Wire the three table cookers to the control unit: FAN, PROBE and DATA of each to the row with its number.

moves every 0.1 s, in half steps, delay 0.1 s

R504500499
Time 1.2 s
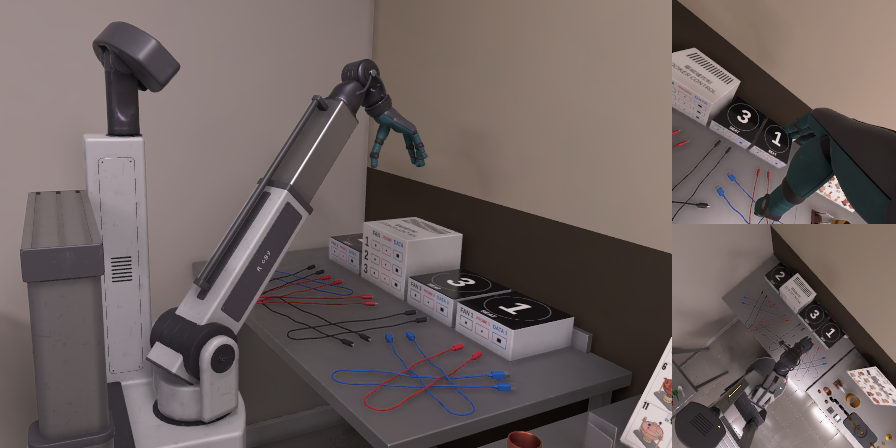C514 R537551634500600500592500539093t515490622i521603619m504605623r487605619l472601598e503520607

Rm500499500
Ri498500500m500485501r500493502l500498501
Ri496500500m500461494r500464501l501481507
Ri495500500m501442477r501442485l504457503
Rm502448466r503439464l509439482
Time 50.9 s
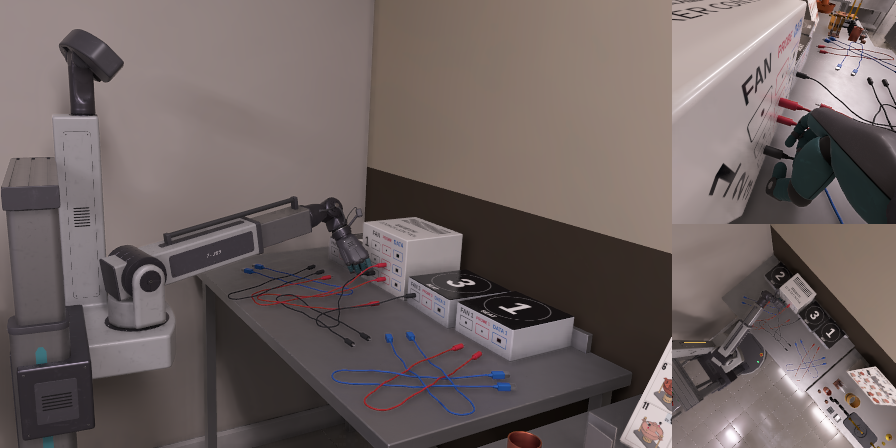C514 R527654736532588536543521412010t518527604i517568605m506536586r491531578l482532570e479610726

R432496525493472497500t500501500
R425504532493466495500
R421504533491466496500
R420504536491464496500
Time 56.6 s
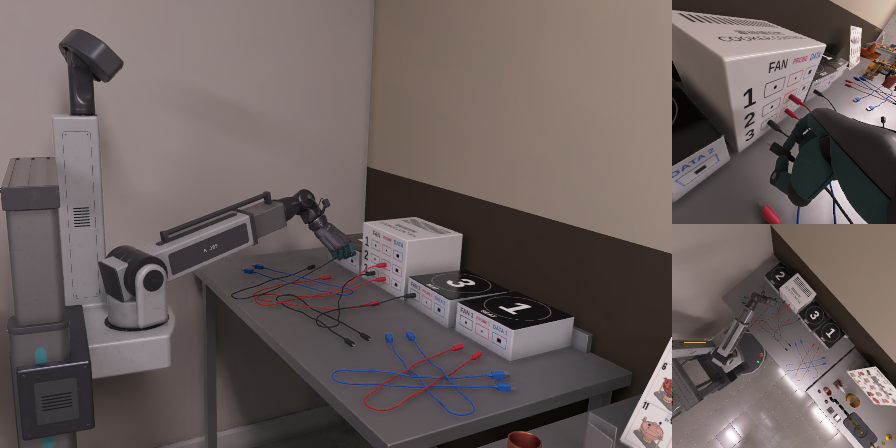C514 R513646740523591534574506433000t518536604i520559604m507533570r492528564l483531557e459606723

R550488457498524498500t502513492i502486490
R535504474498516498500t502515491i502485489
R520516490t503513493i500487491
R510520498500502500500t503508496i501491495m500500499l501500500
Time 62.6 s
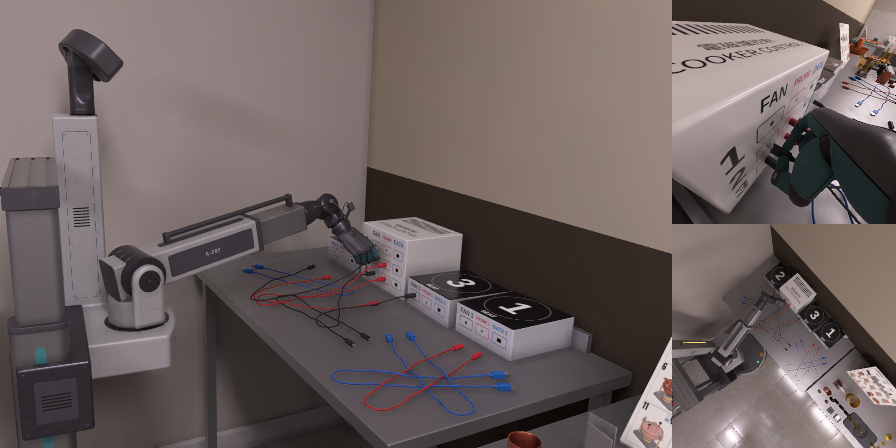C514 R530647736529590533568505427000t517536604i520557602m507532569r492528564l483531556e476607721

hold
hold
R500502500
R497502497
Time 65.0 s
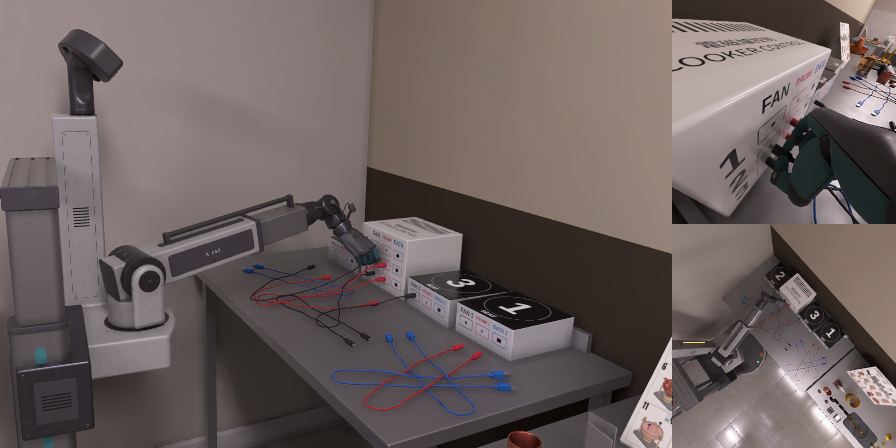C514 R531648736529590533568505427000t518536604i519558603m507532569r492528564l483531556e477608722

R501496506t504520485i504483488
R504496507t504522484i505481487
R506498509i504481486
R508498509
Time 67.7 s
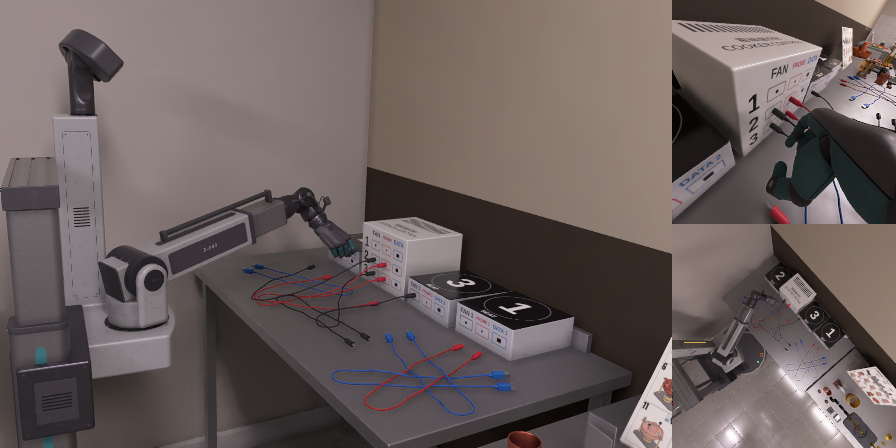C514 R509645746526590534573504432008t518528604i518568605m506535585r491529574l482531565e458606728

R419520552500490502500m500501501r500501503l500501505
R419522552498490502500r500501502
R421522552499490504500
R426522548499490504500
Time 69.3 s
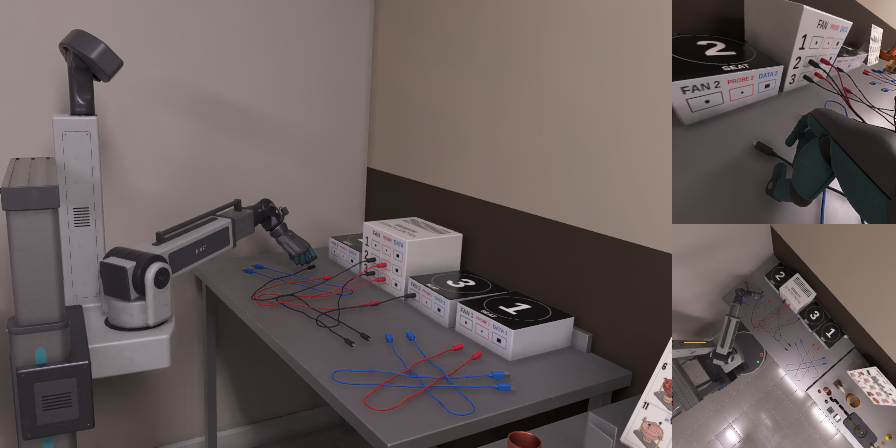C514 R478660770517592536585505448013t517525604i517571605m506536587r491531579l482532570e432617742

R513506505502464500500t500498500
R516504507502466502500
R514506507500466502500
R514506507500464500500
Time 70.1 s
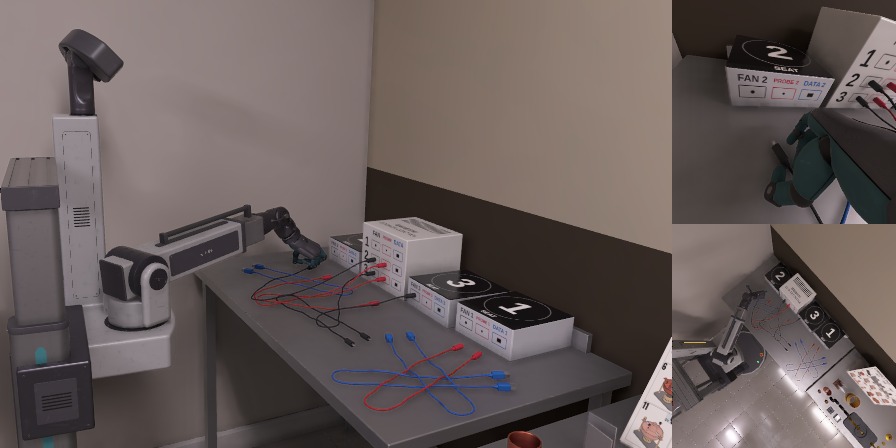C514 R482663774495592540600505500018t517522604i517574605m506536587r491531579l482532570e442619731

R509510506500476500500
R507516503500484502500
R504520501
R502520500
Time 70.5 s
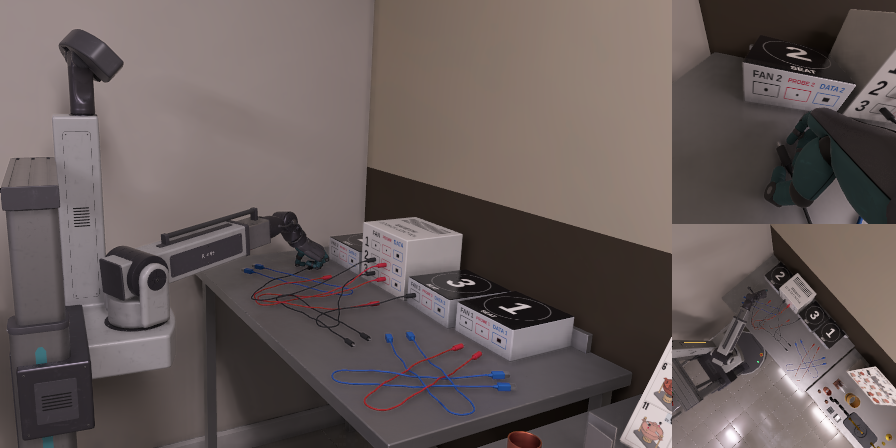C514 R483665775488592538599506516018t517522604i517574605m506536587r491531579l482532570e447621729

R502512498
R502506498500500500500
Rt501503499i500498501
Rt501505499i500497501
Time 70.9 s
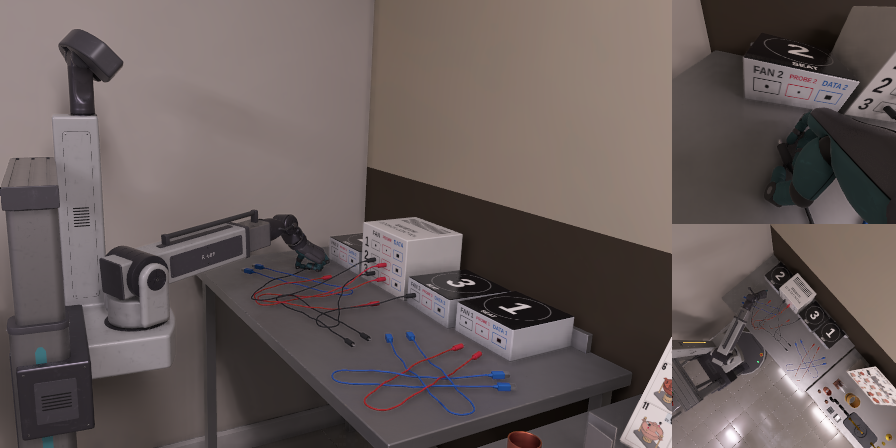C514 R484667775489592539599505516017t517522604i517573604m506536587r491531579l482532570e447623728

Rt500505500
Ri500497501
Rt500502500i500497501
Rt500502500i500497501
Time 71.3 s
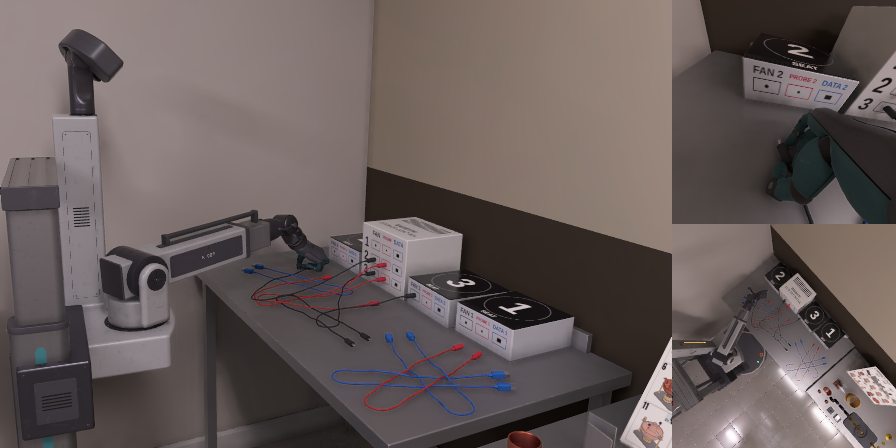C514 R484667775489592539599505516011t517527604i518570604m506536587r491531579l482532570e447623728

Rt500502500i500497501
Rt500503500i500497501
Ri500497501
Rt500498500i500496501
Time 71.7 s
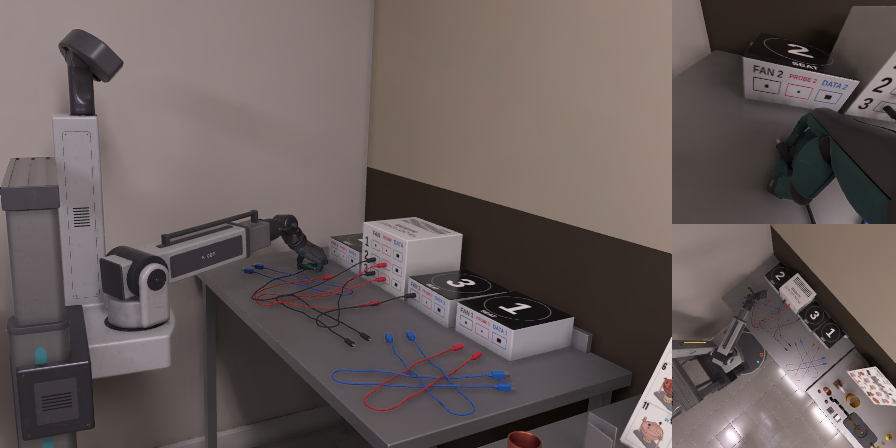C514 R484667775489592539599505516006t517529604i518566604m506536587r491531579l482532570e447623728

Rt500498500i499501501
Rt501505497i501496498m500499498r500500497l500500499
Rt501514494i502489494m500498496r500499496l501499496
Rt502518492i503485492m500498496r500499496
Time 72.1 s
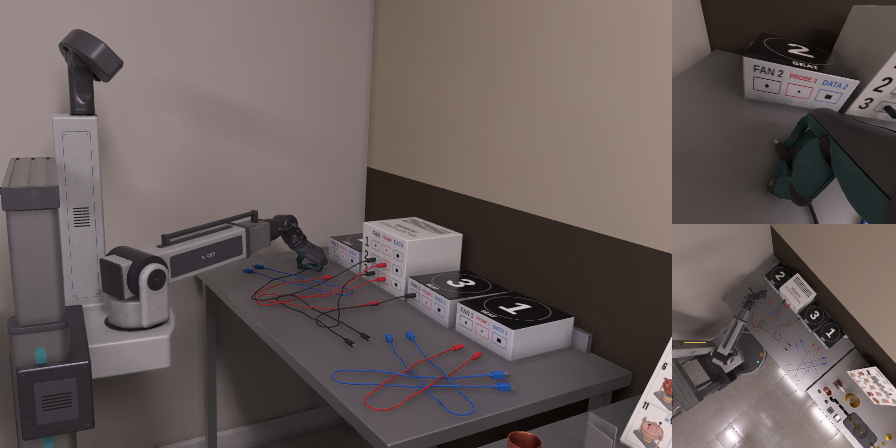C514 R484667775489592538599505516003t518531603i519563603m506536586r491531578l482532569e447623728

R502498500t501511496i502490495m500498496r500499496l502499496
R502490498t501507498i501494498m500498496r500499496l502500496
R502480498t501504499i499497499m500499496r500499496l501500496
R502470500m500499496r500499496l501499496
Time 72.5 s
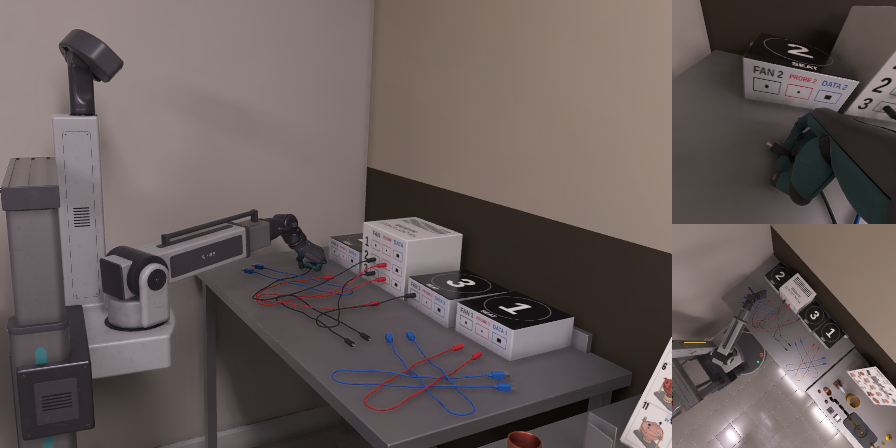C514 R483666775489592538599505516000t517536603i520559603m506533581r492530573l484531564e447622728

R502470500t501507498i500493498m500499496r500499496l500499496
R502476500i501492497m500499496r500499496l500499496
R502486500m500499496r500499496
Rt501507496m500499496r500499496l500501498
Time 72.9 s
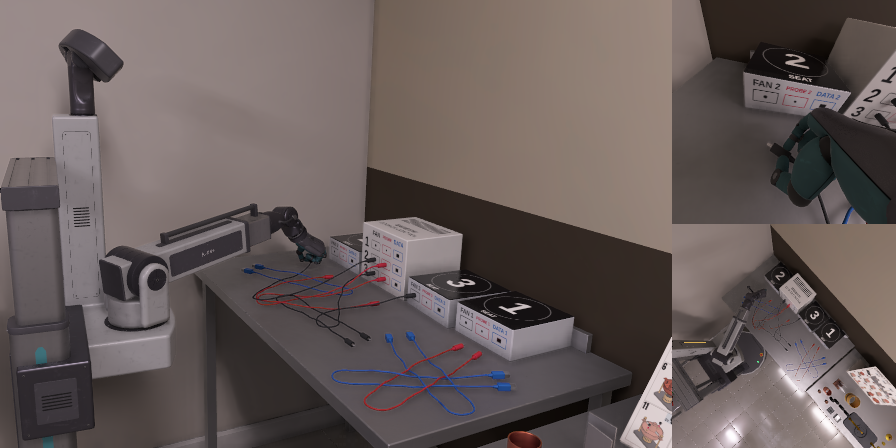C514 R483660775489592538599505516000t517536604i519559604m507532576r492529569l483530559e447617729

hold
Rt501508496m500500497r500500497
hold
R502498500500502500500
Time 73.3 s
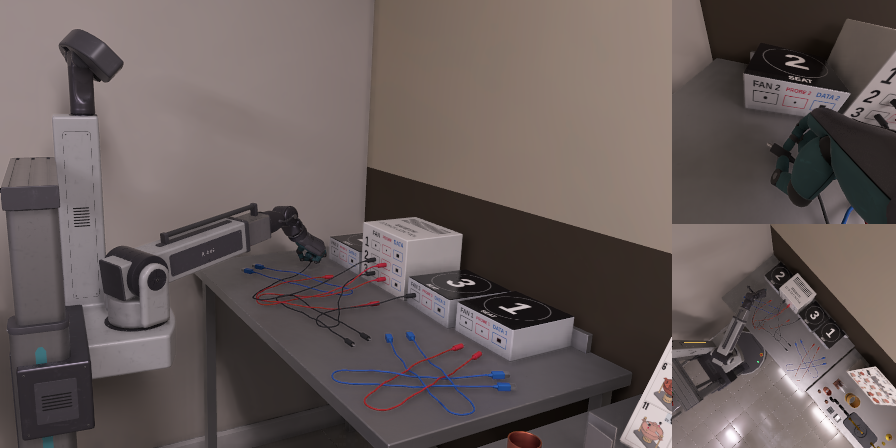C514 R483660775489592538599505516000t517536604i519559604m507531572r492528566l483531557e447617729

R502498502500506500500m500501498r500501498
R503496503502512500500
R506494507502518500500
R506490511500524500500
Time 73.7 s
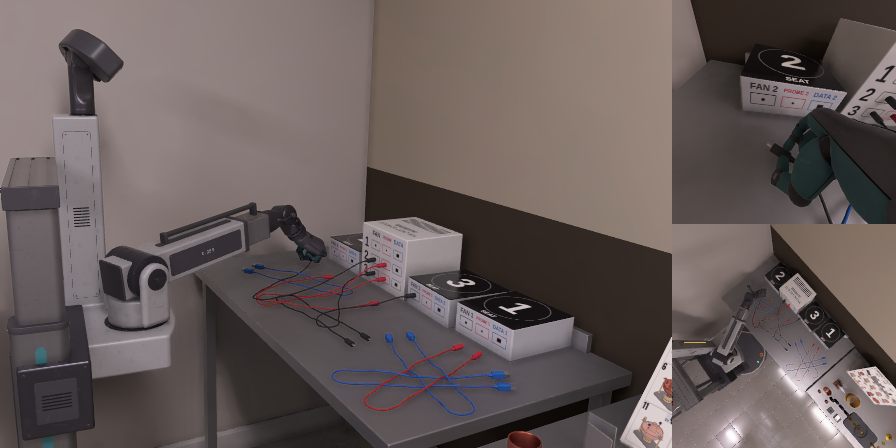C514 R484659776492591540599505509000t517536604i519559604m507532570r492529565l483531557e446617730

R507488515500530500500
R507490515502534500500i502492495r500500498
R507492515502534500500t502510494i502490494
R508492517500534500500t502512493i502489493
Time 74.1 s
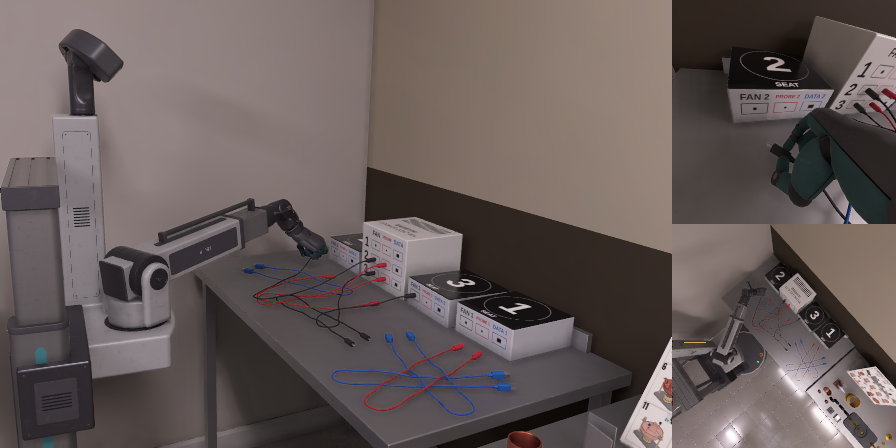C514 R485657779501591542599505486000t517536604i519559604m507532569r492529565l483531557e444615737

R508494517500534500500t502514492i502488492
R510498516502534500500t502512493i502490494
R508500517502534500500t503511494i502491495l501500500
R508502517500534498500t503509495i500493496
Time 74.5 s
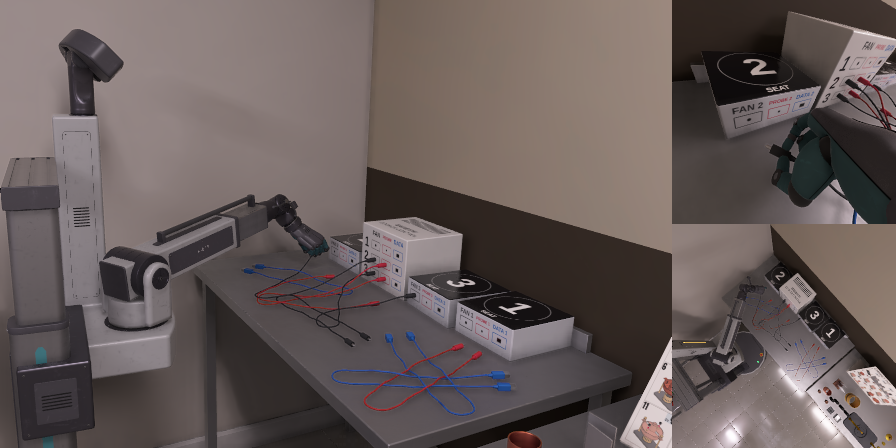C514 R487656783512590541592505460000t517536604i520558603m507532569r492529564l483531557e442614748

R510504518500534498500t503508495i501494497
R510504518500534500500
R510504516500534500500l500500501
R508504517500532500500
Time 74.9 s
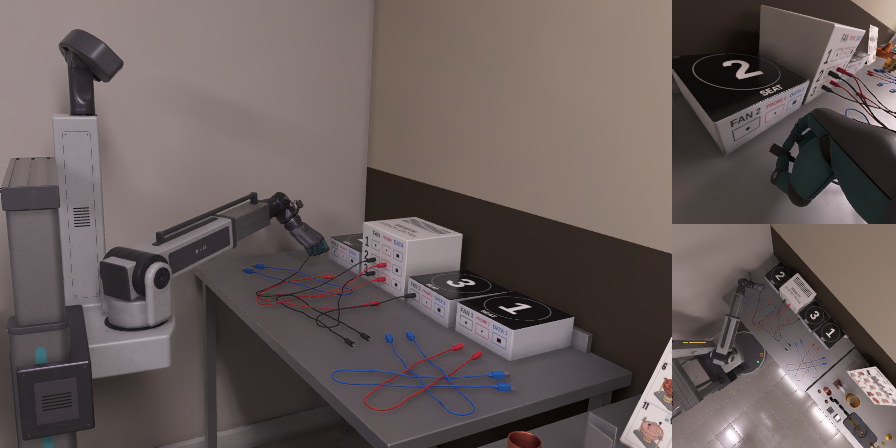C514 R489657787524590536578505438000t518536604i520559604m507532569r492529564l483531556e442615760

R507504515500526500500
R508506510500520500500
R512506508500510500500
R511506506500504500500
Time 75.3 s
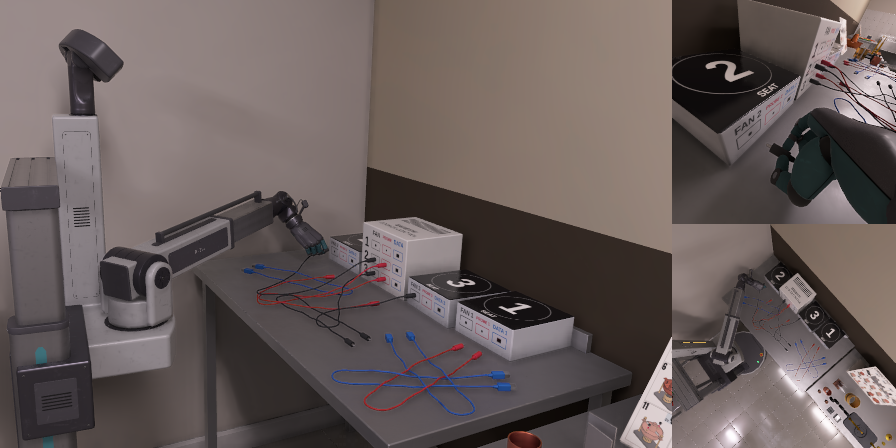C514 R491658790530590531565504425000t518536604i520559604m507532569r492529564l483531556e444616770

hold
hold
hold
R511498506500502500500
R521498510500506502500
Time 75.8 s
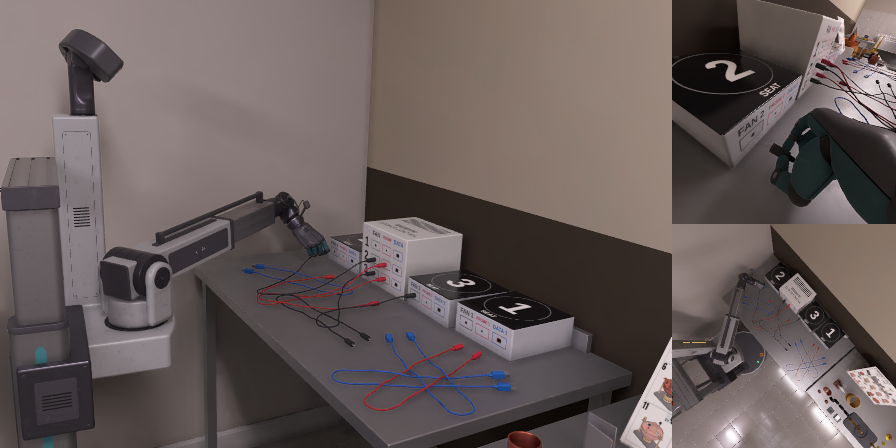C514 R492659790531590531565504424000t518536604i520559604m507532569r492529564l483531556e445616772

R523498511500506502500
R521498512500506500500
R516498509
R509500504
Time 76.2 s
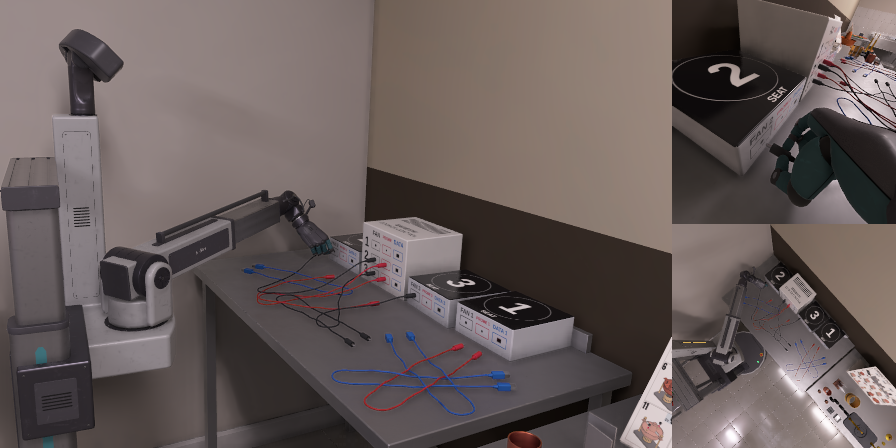C514 R496658793531590530561505421000t518536604i520559604m507532569r492529564l483531556e450616776

R507500503
R509498502
R509498502
R507500503i501492496
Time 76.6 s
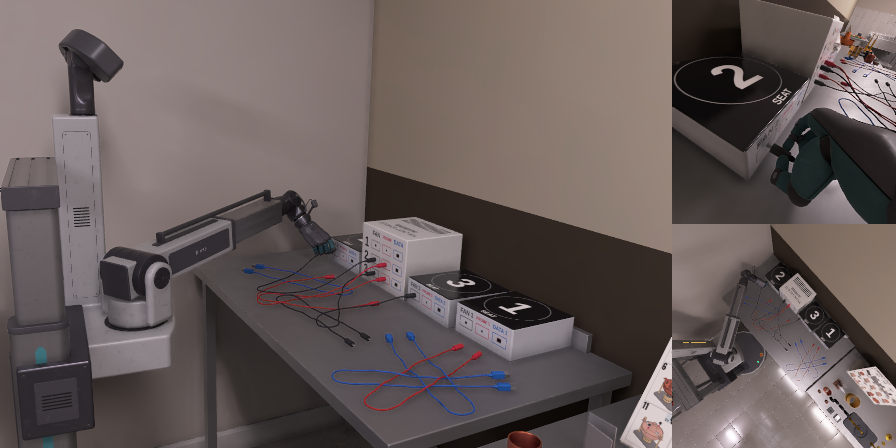C514 R498658794532590529561505421000t518537604i520559604m507532569r492529564l483531556e451616777

Rt502510494i501491495
Rt502512493i501489494
R504500501t502514492i502488493
R504500501t503515490i503487492
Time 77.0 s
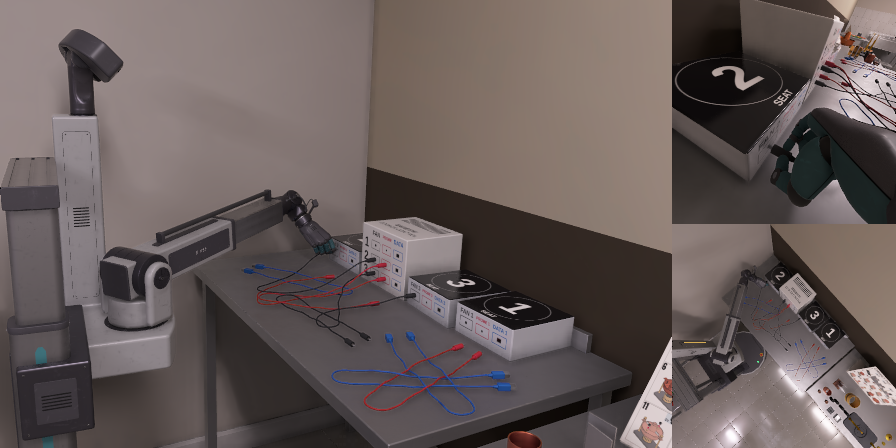C514 R498658794532590530561505421000t518536604i519558603m507532569r492529564l483531556e452616777

Rt503517488i503486491
hold
Rt504520486i504484489
R507500503t504522484i504482487
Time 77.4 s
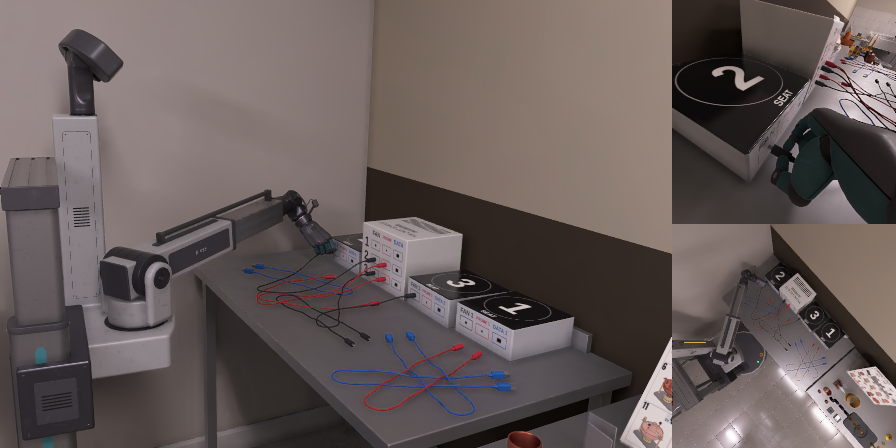C514 R498658794532590530561505421000t518537604i519558603m507532569r492529564l483531556e452616777

R509500504t504523482i504481486
R509502506
R512502508
R514502509
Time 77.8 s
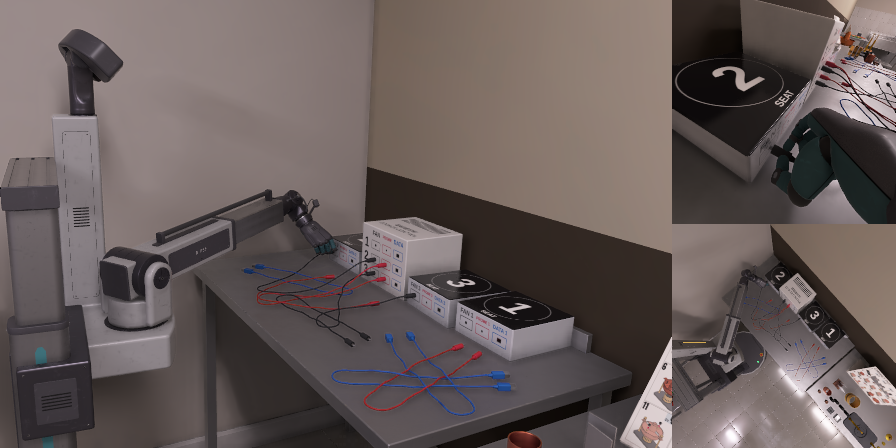C514 R499658794532590529561505421000t517537604i519558603m507532569r492529564l483531556e452616778

R514502509
R512502508
R512502510
Rt504523483i505480484
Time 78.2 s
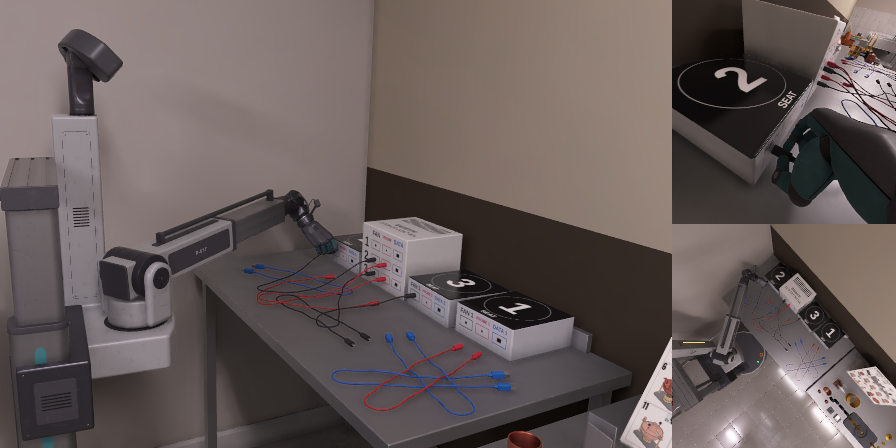C514 R500658795532590529560505420000t517537604i519558603m507532569r492529564l483531556e453616779

hold
hold
hold
hold
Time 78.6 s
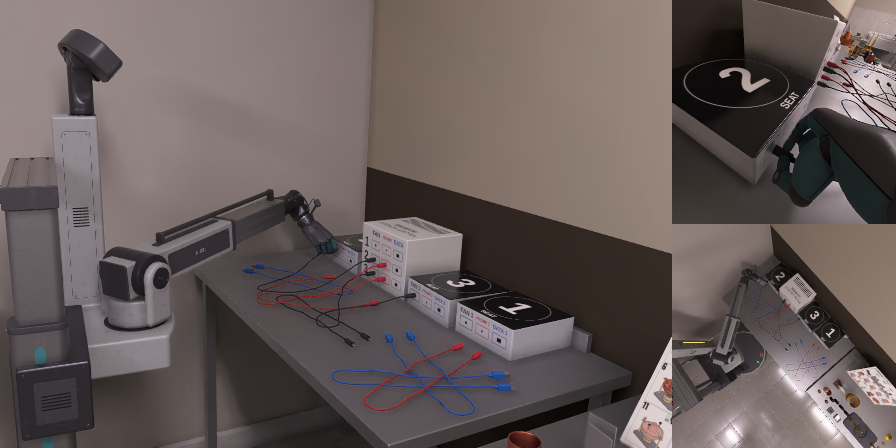C514 R500658795532590529560505420000t516537604i519558603m507532569r492529564l483531556e454616779

R507502503
R504502501t503518488i503484489
R502502502500498502500t501507497i501494497r500500499
R502502500t500499500i500501500r500499500
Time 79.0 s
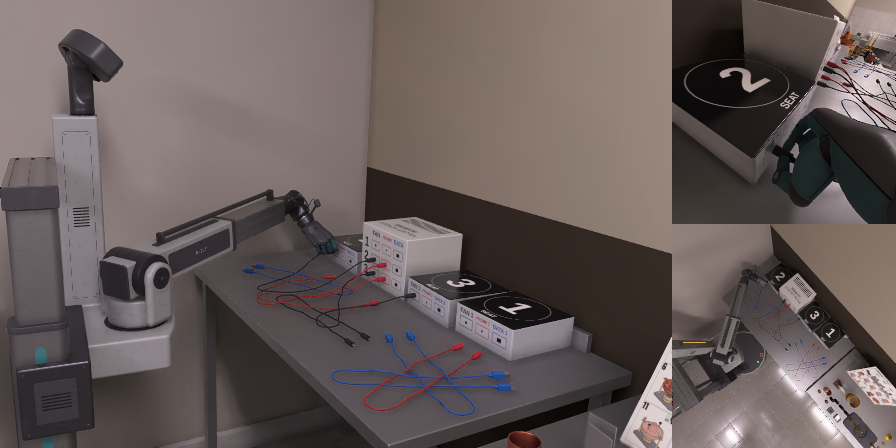C514 R500658795532590530560505420000t516537604i519558603m507532569r492529564l483531556e453616779

R502502500r499500500
R500500500i500501500r500501500
R495492497t500499500i500501501r500501500
R490482492t500496501i499503501
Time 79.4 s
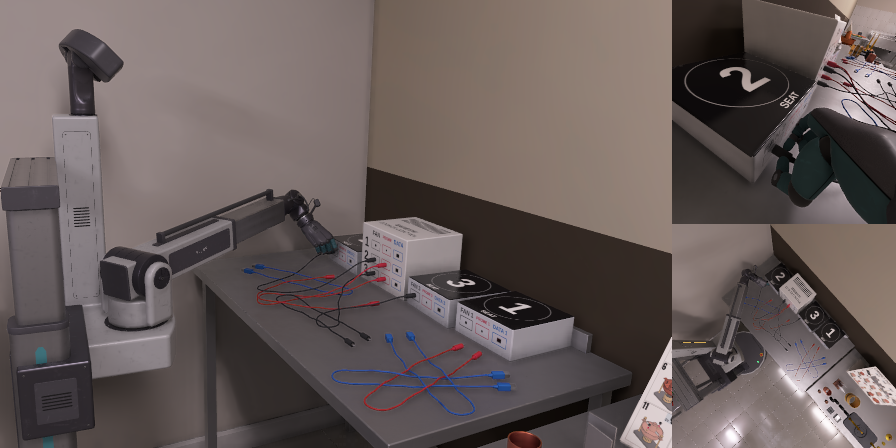C514 R500658795531590530561505421000t517536605i519560603m507532569r492529565l483531557e453615778

R483472477500502500500t500493500i499507501m500500504r500500503l500499504
R478470462500504500500t501493499m500501507r499501505l500500504
R480482435500510502500m500502512r499501506l500500509
R487496411498514502500m500502508l500500505
